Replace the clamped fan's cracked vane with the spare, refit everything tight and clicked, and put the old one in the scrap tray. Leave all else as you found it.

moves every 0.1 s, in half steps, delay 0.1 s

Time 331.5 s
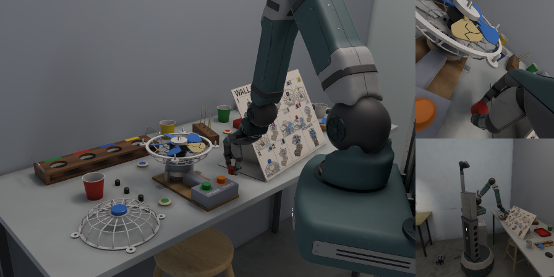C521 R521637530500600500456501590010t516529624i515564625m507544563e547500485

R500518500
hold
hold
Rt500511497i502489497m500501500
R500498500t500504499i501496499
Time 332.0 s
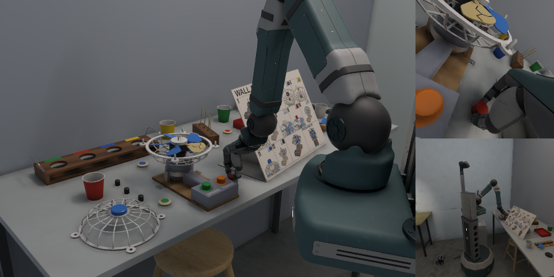C521 R521640530500600500456500590010t516529624i515564625m507544563e546502487

Rt500499500i500501500m500499500
Rt500497500i499503500m500499500
Rt500495500i499505500
R500496500t500483500i500517500m500500505
R502482499t500482500i500518500m500500506
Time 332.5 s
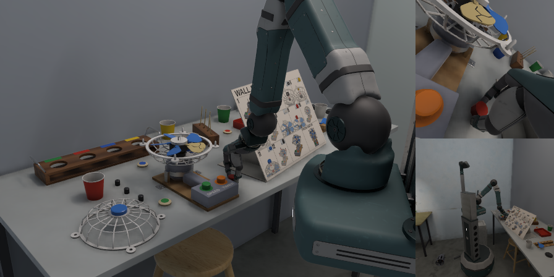C521 R521640530500600500456500590020t515522624i514571625m507544564e546502487

R502464499t500487500i501513500m500500506
R500440500m499500506
R498420501m499500505
R496408500
R494402500m500500502
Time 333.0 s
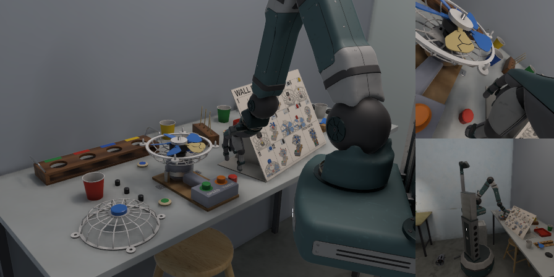C521 R521622530500600500456500590039t515509624i515584625m506543573e553490472

R489402500500498500500
R483406500500496500500
R468424502500492500500
R451446502500490500500
R427468505500484500500
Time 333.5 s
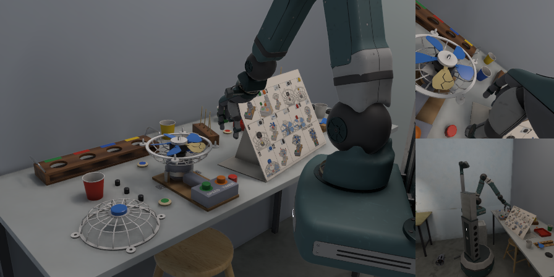C521 R514600530500600500451500587039t515509624i515584625m506543574e560482455

R409482503500482500500
R400490502498482501500
R400492502500482500500
R406502500500484500500
R416512500500486500500
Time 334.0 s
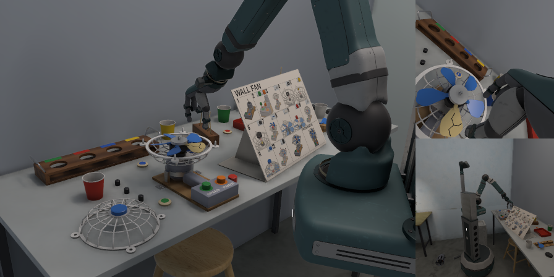C521 R489598531501600500437501578039t515509624i515584625m506543574e551486461

R444526498501492502500
R471534498501496502500
R490524497
hold
R499500498
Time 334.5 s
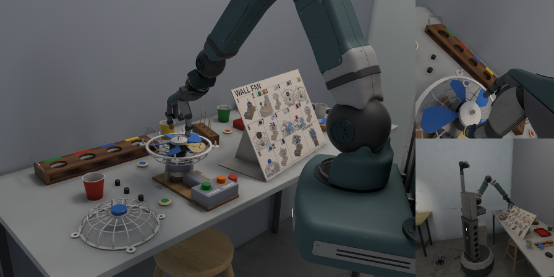C521 R481603531500600500434500575039t515509624i515584625m506543574e545489465

hold
R500502500t500505500i500495500
R498516501
R498530501
R498534501t500504500i500495500
R500530500i500495500
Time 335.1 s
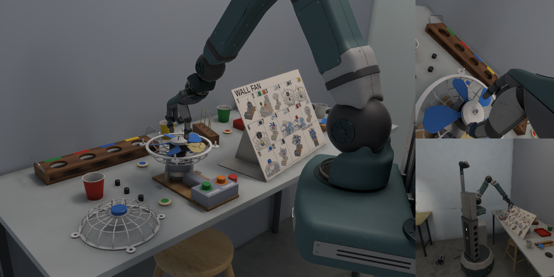C521 R481607531500600500434500575033t515513624i515580625m506543574e543490467

R500518500t500503500i500495500
Rt500504500i500495500
Rt500501500i500498500
Rt500507499i500494499m500500499
Rt501512498i501489498m500500497
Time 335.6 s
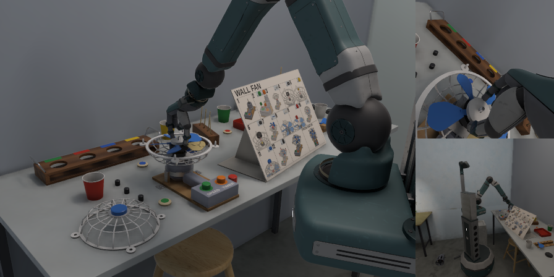C521 R481610531500600500434500575029t515515624i515575626m506543574e542492469

Rt501513498i501487497
Rt501514498i501486497m500500497
Rm500500497
Rm500500497
Rm500500497
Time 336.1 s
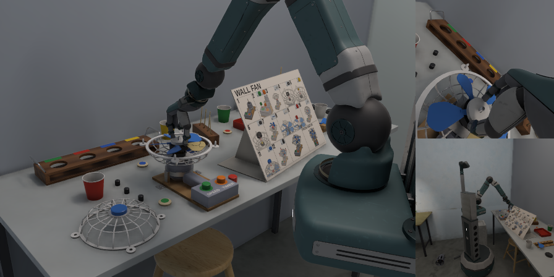C521 R481611531500600500434500575026t515517624i515573625m506543569e542492469

hold
R502486499i502487498m500500497
R502462499
R508442499
R521434498500504500500t500514498m500501498
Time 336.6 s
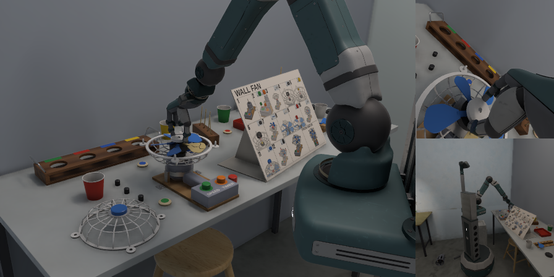C521 R481605531500600500434500575026t515517624i515574625m506543565e545489465

R545444500500508500500
R570462498500512500500
R589482497500514500500m500501498
R597498496499518498500
R598510498499518498500
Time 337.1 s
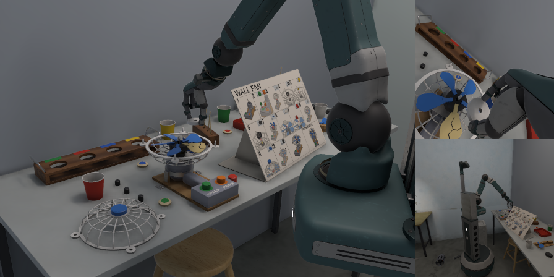C521 R498595530500600500442500581027t514517624i515574625m506545563e557483456

R596514499500520500500
R584528500500518500500
R560548500499512498500
R539572502499508498500t502513498
R525588503
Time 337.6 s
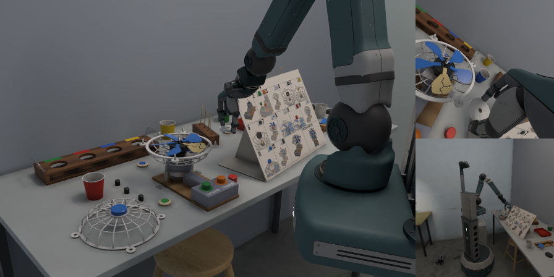C521 R518603530500600500454500589027t514517624i515574625m506545562e560483458

R516596502
R509596501500502500500
R504590500
R503578501
R502560499
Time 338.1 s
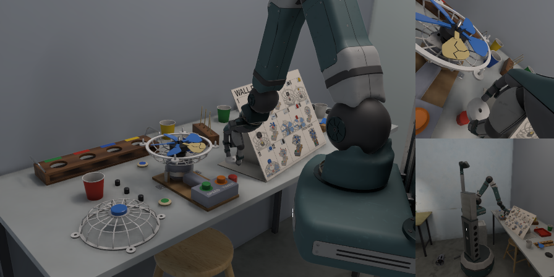C521 R521626530500600500456500590027t515517624i515574625m506545562e552492476

R502544499
R502526499
R500510500
hold
hold
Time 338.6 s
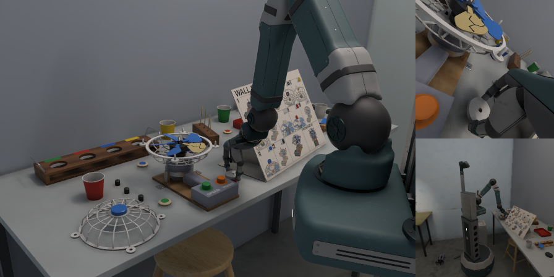C521 R521637530500600500456500590027t515517624i515574625m506545562e547499484

Rt503513498i501487498
Rt502508500i500494500m500500501
Rt501495502i499510502m500499504
Rt500480501i500521501m500498507
Rt500472498i500530497m500500508
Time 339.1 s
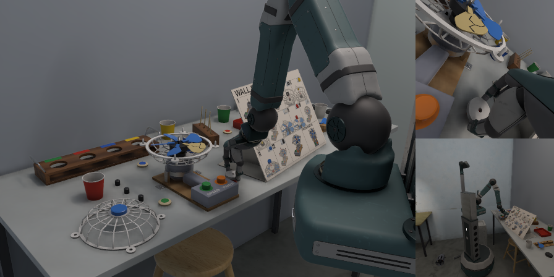C521 R521637530500600500456500590031t516516625i515578627m506545564e547499485

Rt500478498m500499508
R500498500t500486497i501512497m500500506
Ri501504499
hold
Ri500501500
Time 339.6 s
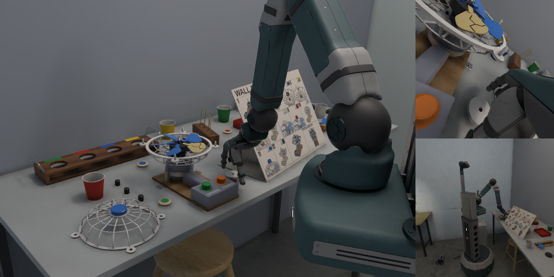C521 R521637530500600500456500590071t515488623i516605624m506543574e547499485

hold
hold
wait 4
R500484500t500515502i500485502
R500464500t500517500i500482499
R500440500t500515498i500484497
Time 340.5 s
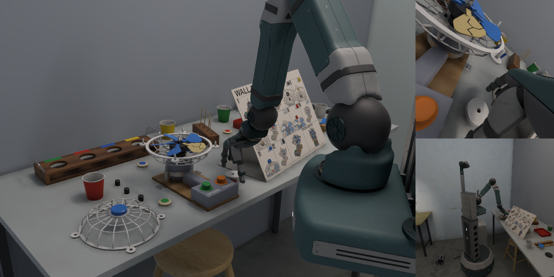C521 R521633530500600500456500590055t516498625i515593625m506544574e549497481

R497418499t500510492i500488486
R496404500499498498500t500512484i500489484
R489398500497496499500t500510485i500495490
R478406500495496498500t499505491i500497494
R465422499492492497500t499500499i500501500
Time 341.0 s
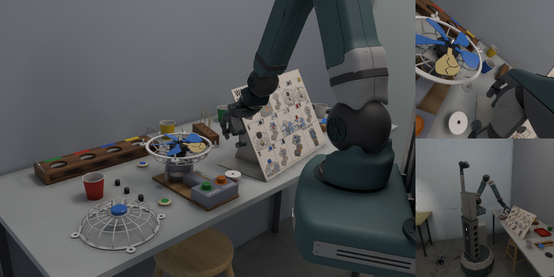C521 R519608530501600498454502589031t516515608i516579609m506544574e558484461

R440454500489486494500t500502500i501496498m500500498
R414482499486482491500t500502499i500499500m500500499
R396498498483480489500t501505498i501496499m500500498
R391500495483478489500t501500498i500501499m500500501
R395506494485480489500
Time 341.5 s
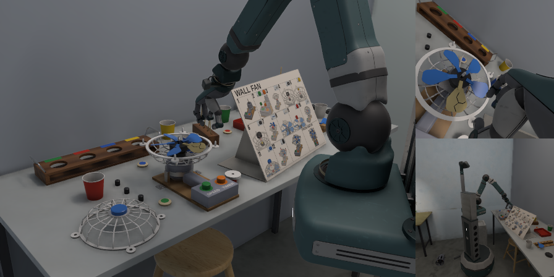C521 R500602529509599487442516580027t516518607i516576608m506544573e554485461

R405512494486484491500
R432524496491490493500
R460530496494494496500
R481520496
R495508498
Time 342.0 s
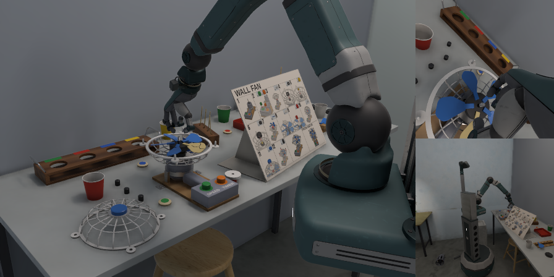C521 R482607528519596479436528571029t517516607i516577607m506544574e540494470

hold
hold
R500512500
R500526500
R500526500
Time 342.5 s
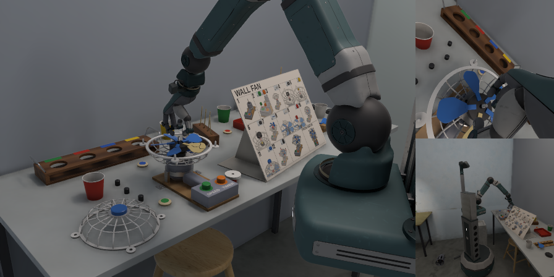C521 R482610528519596479436528571029t517516607i516577607m506544574e539495471

R499520498
R498510490500498500500
R498504484500496500500
R499500481
R502500482500498500500
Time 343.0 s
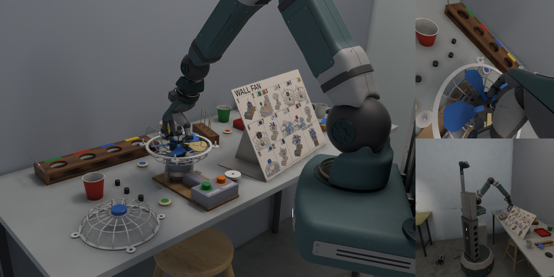C521 R481613526519596480434528570029t517516607i516577607m506544574e538495471

R505500485500498500500
R506500487
R505500490
R505498492
R503486497
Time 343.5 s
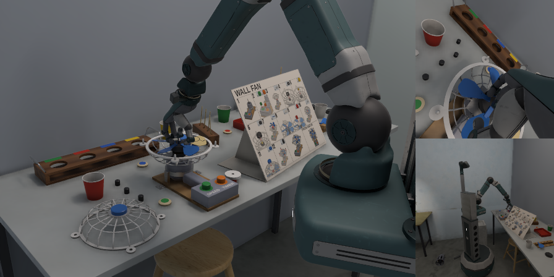C521 R483613522519596480434528569029t517516607i516578607m506544574e539493469

R500476500
R498480501
hold
hold
hold
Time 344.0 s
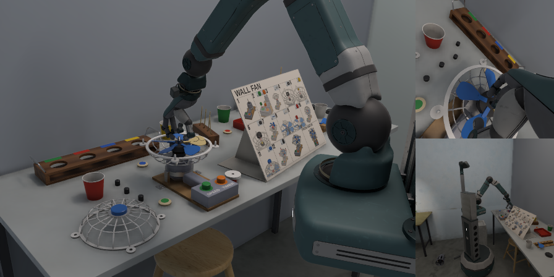C521 R483609522519596480434528569029t517516607i516578607m506544574e540492468

R501486502
R501472508
R503472525500504500500
R502484538500506500500
R501506536500506500500
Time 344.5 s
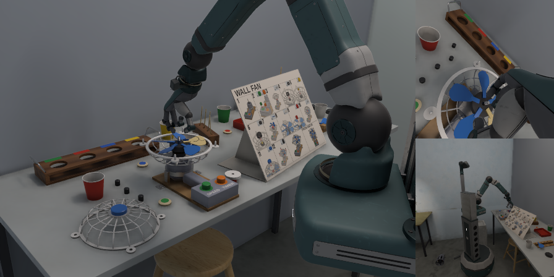C521 R483604527519596479435528571029t517516607i516577607m506544574e541492468

R500520522
R502518510
R501506504
hold
hold
R500514500
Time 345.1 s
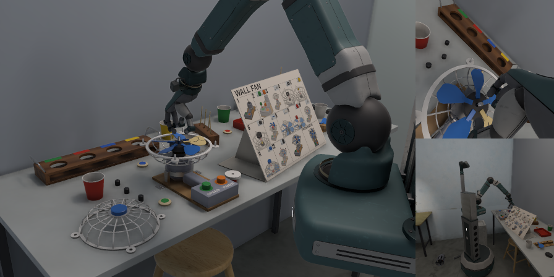C521 R483607530518596479436528572029t517516607i516577607m506544574e540494471

R500526500
R500526500
R500518500
R499510496
R495504493500498500500
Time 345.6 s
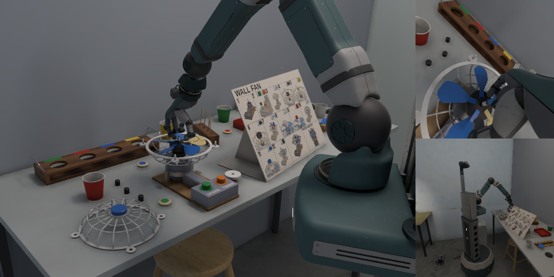C521 R483613530518596479436528572029t517516607i516577607m506544574e538496473

R495502491
R495498493
R497486499
R500476500
R500482500
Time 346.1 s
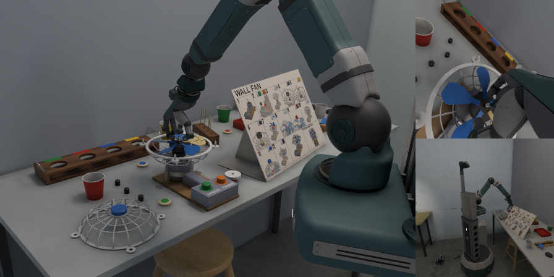C521 R482611528519596479436528571029t517516607i516577607m506544574e539495471

R500492500
hold
hold
R500488500t500505500i500494501
R501478502501502502500t501512500i501489501
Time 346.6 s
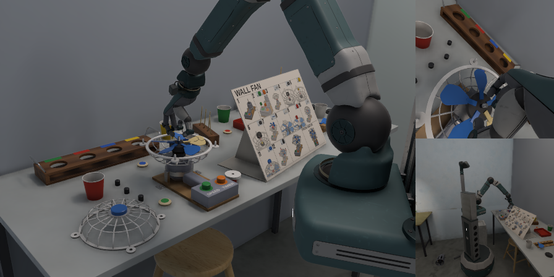C521 R482609528519596479436528571029t517516607i516577607m506544574e539494471

R504480505505508507500i501488501
R509488507507516512500t501509500i501489500
R510494509509520518500i501494500
R511498511510522520500t500503499
R513502512508524520500t500499500i501498499
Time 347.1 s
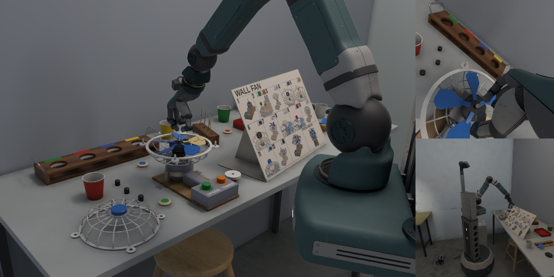C521 R483605530506598483442517580009t517529607i518563608m506544574e544491468

R513504512508524520500t500497499i501496498m500500499
R511508511508520520500t500502500i500499500m500500501
R510516509507518519500t500501499i500498499m500500499
R509528507505512513500t500504500i499501501m500500501
R504536505503506507500t500501499i500499499m500500499
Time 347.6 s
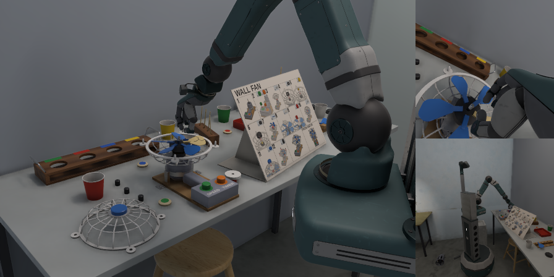C521 R485608533485598491457502590007t517530606i518560607m506544574e545491469

R503526501501504504500t500503499i500497499m500500498
Rt500501500i500501500m500500501
Rm500500501
hold
hold
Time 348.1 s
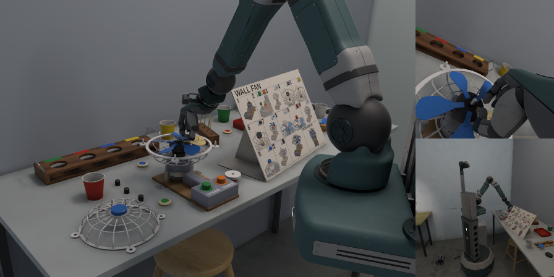C521 R486612534482598492459500591005t517533606i518561607m506543574e544492470

R500508500
R500516500
R499516498
R499512498
R500508500
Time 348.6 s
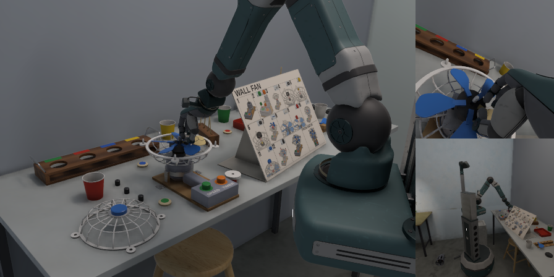C521 R485615533482598492459500591005t517532606i518561607m506543574e542493472

R500506500
R500504500
hold
hold
Rt500505500i500496500
